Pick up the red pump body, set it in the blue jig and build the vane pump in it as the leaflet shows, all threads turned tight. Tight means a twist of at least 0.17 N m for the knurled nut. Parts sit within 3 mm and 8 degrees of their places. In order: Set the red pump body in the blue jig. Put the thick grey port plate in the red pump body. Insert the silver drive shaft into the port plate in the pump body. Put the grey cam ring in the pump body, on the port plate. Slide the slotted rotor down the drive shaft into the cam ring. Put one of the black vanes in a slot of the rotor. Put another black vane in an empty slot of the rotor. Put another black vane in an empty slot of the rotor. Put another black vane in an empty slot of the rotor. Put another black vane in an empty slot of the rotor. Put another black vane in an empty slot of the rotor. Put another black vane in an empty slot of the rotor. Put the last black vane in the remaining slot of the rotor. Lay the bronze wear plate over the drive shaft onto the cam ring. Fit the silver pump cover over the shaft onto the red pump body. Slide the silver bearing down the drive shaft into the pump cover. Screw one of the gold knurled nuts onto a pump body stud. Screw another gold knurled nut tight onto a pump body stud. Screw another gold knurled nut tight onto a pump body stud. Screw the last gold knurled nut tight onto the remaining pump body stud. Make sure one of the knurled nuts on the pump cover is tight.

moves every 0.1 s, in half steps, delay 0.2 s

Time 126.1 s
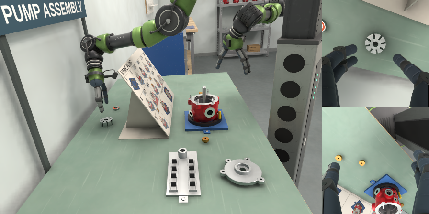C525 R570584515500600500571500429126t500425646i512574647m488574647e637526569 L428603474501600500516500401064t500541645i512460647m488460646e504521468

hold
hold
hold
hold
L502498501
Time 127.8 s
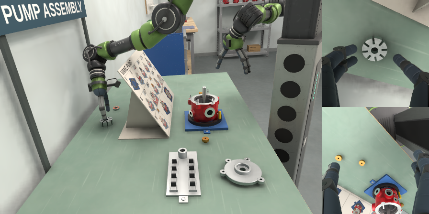C525 R570584515500600500571500429126t500425646i512574647m488574647e637526569 L428610474500600500518500402064t500541645i512460647m488460646e500519469

L503518500
hold
hold
Lt500496500i500504500m500504500
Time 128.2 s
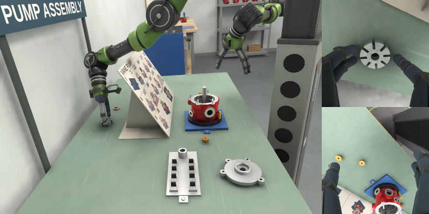C525 R570584515500600500571500429126t500425646i512574647m488574647e637526569 L428615474500600500518500402064t500541645i512460647m488460646e497517470

Lt500495500i500505500m500505500
L501498498t500495500i500505500m500505500
Lt500495500i500505500m500505500
Lt500495500i500505500m500505500
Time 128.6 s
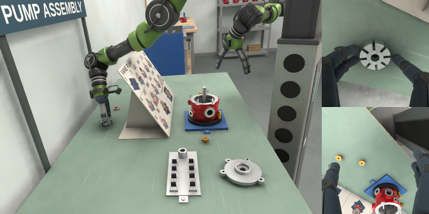C525 R570584515500600500571500429126t500425646i512574647m488574647e637526569 L428615474500600500518500402057t500537645i512464647m488463646e497517470

Lt500495500i500505500m500505500
Lt500501500i500505500m500505500
Lt500496499i500503499m500503499
Lt500487497i500509498m500509498
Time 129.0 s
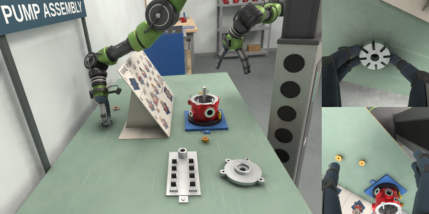C525 R570584515500600500571500429126t500425646i512574647m488574647e637526569 L428615474500600500518500402048t500534645i512469647m488468646e497517470

Lt500478494i500514497m500514497
L503496500t500477493i500516496m500516496
L503492500i500517496m500517496
L503486500
L503480500t500479494m500518496
L503480500
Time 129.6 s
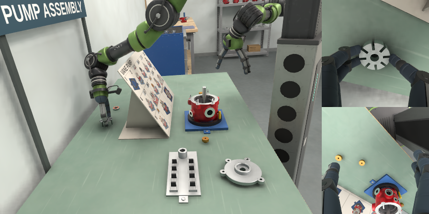C525 R570584515500600500571500429126t500425646i512574647m488574647e637526569 L428615474500600500518500402046t500531644i512469646m488469646e498517470

L501484498
L501488498
hold
hold
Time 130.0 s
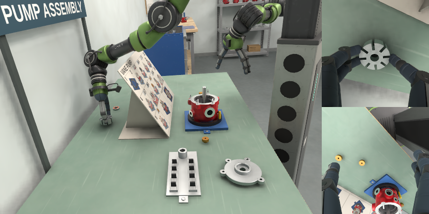C525 R570584515500600500571500429126t500425646i512574647m488574647e637526569 L428612474500600500518500402046t500531644i512469646m488469646e500519469

hold
R514500517500514500500t500504500i500496500m500496500 L498474509500508500500
R529500536498528499500t500512500i500488500m500488500 L496446517501518498500
R550500565498550499500 L493410529501530498500
R566500586498566499500t500510499i500490499m500490499 L495386536501538496500
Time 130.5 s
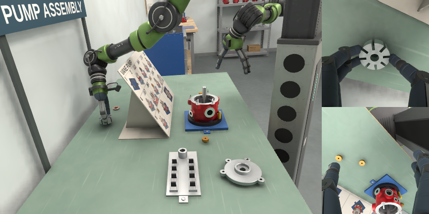C525 R571584517500600500566499425120t500430646i512568647m488568647e638525570 L427609475500600500514500401046t500531644i512469646m488469646e501520469

R576502601498580499500t500510499i500490499m500490499 L500370543500542497500
R581502608501586498500t500510500i500489500m500489500 L507364543500544497500
R582500603501586498500t500503500i500498500m500498500 L519364543500546500500
R579500595503580500500t500514501i500489501m500489501 L527364542502546501500
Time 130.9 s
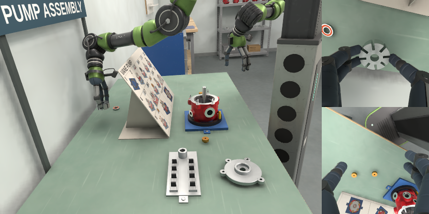C525 R581584530501600498536498407096t500443646i512556646m488556647e650519575 L427592481502600500494500400046t500531644i512469646m488469646e508523469

R566500576504566501500t500502500i500498500m500498500 L537368543502546501500
R551500557504550501500t500513500i500489500m500489500 L545370542502546501500
R531500532503530500500t500498499i500501499m500501499 L554374542502548501500
R514498515 L561378543502548501500
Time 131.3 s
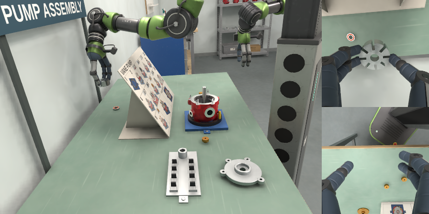C525 R594584547500600499489499401078t500452646i512547647m488547647e666512570 L432567489501600500465500406046t500531644i512469646m488469646e515526470

L570384545500550503500
L580392545500550503500
L594404545502552501500
Rt500499500 L608422544502552501500
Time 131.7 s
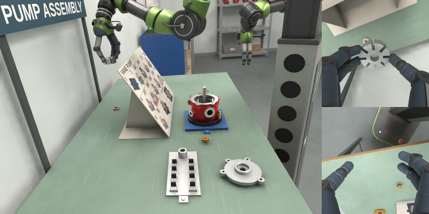C525 R595584549500600499483499402081t500450645i512549646m488548646e669511567 L441550496500600500443500418046t500531644i512469646m488469646e521528470

L621448544502552501500
L631474545502550501500
L632502543500546500500
R501500498 L632524543500542500500
